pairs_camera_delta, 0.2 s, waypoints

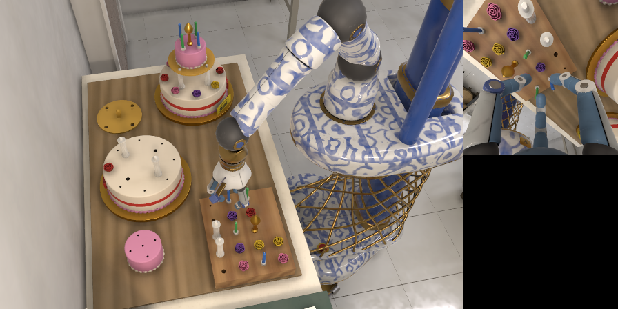R 0 109 1261, -1 62 79, -55 -66 51, 37, tips 0 -26 147, 23 13 147, -23 13 146. Base. Camera 1217, 0 -61 -79

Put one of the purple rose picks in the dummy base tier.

position x=-1 y=+1 z=+2 rotation rx=-0.1 ry=+0.0 rz=-0.1 grip=+1 index index_x=+0 index_y=+0 index_z=+0 middle middle_x=+1 middle_y=+0 middle_z=+0 | base forward=+0 left=+0 turn_left=+0.0
